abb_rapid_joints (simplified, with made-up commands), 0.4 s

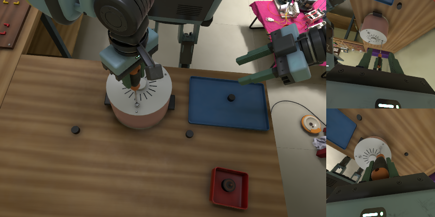R joints 139 26 -103 102 -66 85 21, 454 -90 293, 0 0 -100, 77 -63 0, 33. L joints 112 63 -73 117 123 -67 -37, 425 166 324, 1 -71 -71, 100 1 1, 46. Torso joints 446. Base. Camera 718 -31 730, -40 4 -92, -7 100 7
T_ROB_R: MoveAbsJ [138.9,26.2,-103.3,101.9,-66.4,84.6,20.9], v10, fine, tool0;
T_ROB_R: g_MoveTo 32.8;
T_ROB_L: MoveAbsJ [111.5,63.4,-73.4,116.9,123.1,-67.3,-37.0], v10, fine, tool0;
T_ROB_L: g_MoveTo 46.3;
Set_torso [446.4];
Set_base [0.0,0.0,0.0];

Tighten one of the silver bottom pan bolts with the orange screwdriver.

T_ROB_R: MoveAbsJ [134.2,26.8,-97.3,101.6,-70.0,89.1,-28.8], v60, fine, tool0;
T_ROB_R: g_MoveTo 0.0;
T_ROB_L: MoveAbsJ [111.6,63.4,-73.3,116.9,123.1,-67.3,-36.9], v10, fine, tool0;
Set_base [0.0,-0.2,0.0];
